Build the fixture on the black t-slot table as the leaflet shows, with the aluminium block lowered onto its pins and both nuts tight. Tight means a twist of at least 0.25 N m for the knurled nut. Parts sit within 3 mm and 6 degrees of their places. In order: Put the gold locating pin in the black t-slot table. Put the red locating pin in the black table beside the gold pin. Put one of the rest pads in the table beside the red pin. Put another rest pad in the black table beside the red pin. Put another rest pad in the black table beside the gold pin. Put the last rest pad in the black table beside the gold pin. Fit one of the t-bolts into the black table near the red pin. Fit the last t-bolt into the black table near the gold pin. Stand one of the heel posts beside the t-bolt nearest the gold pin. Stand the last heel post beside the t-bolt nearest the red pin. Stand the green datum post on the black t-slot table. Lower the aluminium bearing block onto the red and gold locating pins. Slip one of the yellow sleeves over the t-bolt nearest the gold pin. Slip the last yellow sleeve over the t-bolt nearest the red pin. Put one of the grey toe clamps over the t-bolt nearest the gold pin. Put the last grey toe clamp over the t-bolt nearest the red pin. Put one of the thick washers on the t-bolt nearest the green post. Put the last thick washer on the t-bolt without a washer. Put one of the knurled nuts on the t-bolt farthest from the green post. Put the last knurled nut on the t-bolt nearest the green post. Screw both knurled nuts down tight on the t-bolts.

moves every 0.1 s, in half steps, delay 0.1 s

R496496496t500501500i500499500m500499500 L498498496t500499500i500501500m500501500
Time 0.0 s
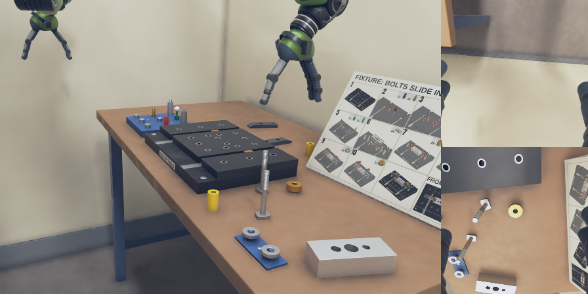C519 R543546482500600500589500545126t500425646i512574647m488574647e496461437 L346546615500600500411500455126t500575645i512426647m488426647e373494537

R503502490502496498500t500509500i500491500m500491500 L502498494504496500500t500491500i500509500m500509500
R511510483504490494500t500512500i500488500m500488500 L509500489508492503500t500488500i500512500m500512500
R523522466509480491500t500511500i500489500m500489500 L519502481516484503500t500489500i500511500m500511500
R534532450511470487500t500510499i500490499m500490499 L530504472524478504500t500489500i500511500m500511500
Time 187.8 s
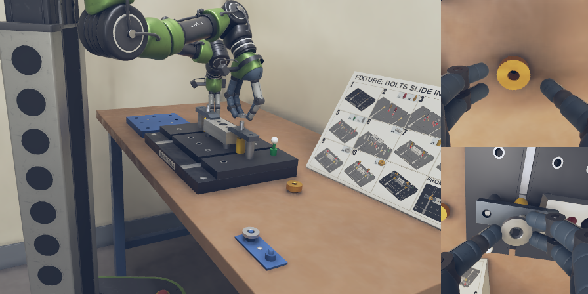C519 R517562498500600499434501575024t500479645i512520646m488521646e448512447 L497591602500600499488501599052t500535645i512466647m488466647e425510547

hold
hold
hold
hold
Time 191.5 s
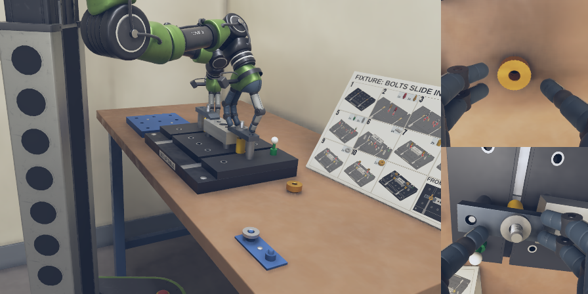C519 R517569500499600501433499574052t500464645i512535646m488531646e449512447 L497591602500600499488501599052t500535645i512466647m488466647e425510547

R498494498t500508499i500493500m500495499
R498478496t500511499i500491499m500493499
R499460486t500509499
R499454454t500498501i500501501m500504501
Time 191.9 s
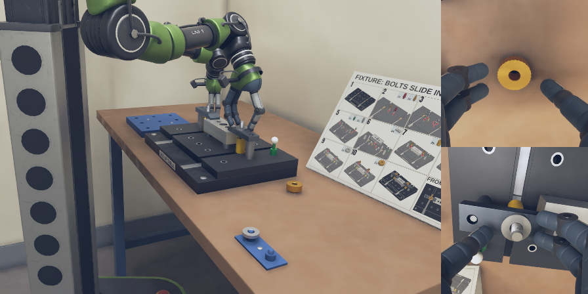C519 R517568500499600501433499574039t500471644i512529646m488526646e449512447 L497591602500600499488501599052t500535645i512466647m488466647e425510547

R500462418i500504501
R500486386
R499508368
R498526360
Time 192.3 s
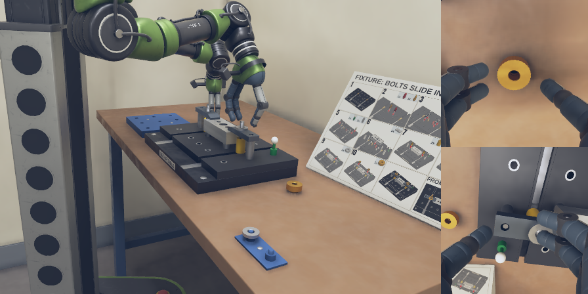C519 R517563487499600501433499574045t500468645i512531646m488530647e444511442 L497591602500600499488501599052t500535645i512466647m488466647e425510547

R498534358
R498538358
R498538360
R500538360
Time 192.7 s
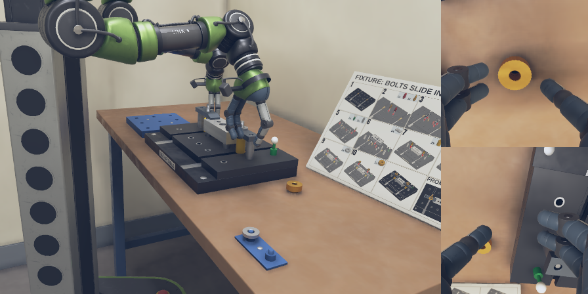C519 R517568464499600501433498574046t500468645i512531646m488531647e432510436 L497591602500600499488501599052t500535645i512466647m488466647e425510547

R500538360
R500540358
R498540358
R500542358
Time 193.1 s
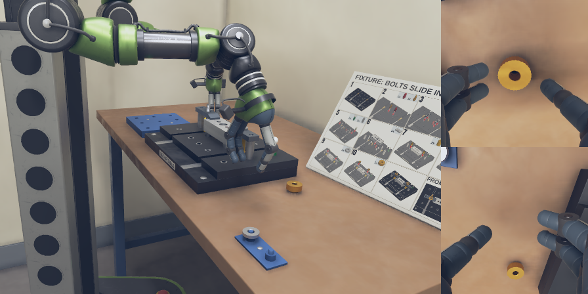C519 R518574442499600502433498574046t500468645i512531646m488531647e423508440 L497591602501600499488501599052t500535645i512466647m488466647e425510547

R500544362496502498500
R501552370
R500560386
R500562416
